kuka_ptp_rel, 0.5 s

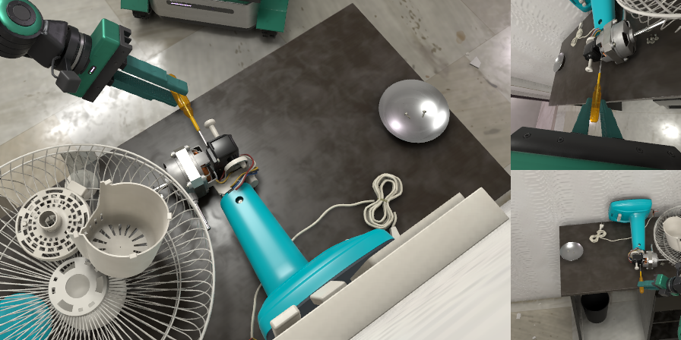R joints 25 64 47 73 -15 56 -14, 975 154 34, -9 76 -64, 43 -55 -71, 20. Camera 1404 372 901, -34 -6 -94, -17 98 0

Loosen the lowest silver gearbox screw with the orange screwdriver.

PTP_REL {A1 -18.48, A2 -20.60, A3 -17.88, A4 17.35, A5 19.94, A6 -24.65, A7 -13.11}
GRIP(0.0)
